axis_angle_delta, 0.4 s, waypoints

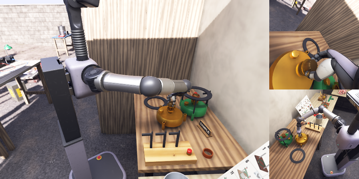R 510 -262 146, -1 -1 -100, 28 96 -1, 33, tips 11 16 104, 20 61 105, 5 62 105, -8 36 47. Base. Camera -122 -831 697, 46 75 -48, 85 -53 -1

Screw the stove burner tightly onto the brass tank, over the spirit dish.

position: 0.0 0.0 0.0; rotation: 0.01 -0.03 -1.00 24.9; gripper: 1.9; thumb: 0.2 2.1 -0.6; index: -0.2 -1.1 -0.3; middle: 0.0 -1.2 -0.4; ring: 0.0 0.0 0.0
base: 0.0 0.0 0.0
